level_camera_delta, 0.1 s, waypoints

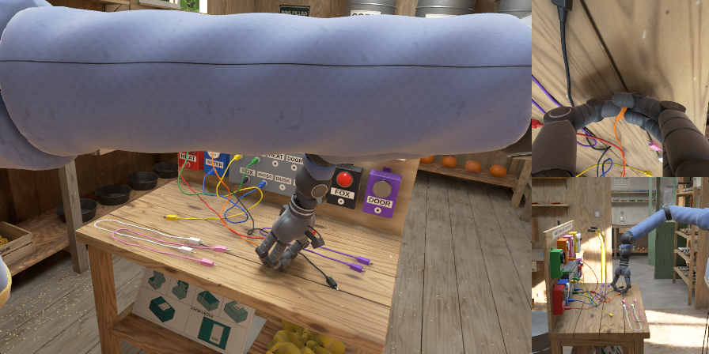R 75 531 757, -18 96 22, -78 0 -62, 0, tips 0 -10 157, 15 -2 157, -15 16 163. Base. Camera 542, 3 37 93, 100 -8 0

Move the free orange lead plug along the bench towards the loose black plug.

R506505497500501499500t500507495i500497498m500486492 B500500500
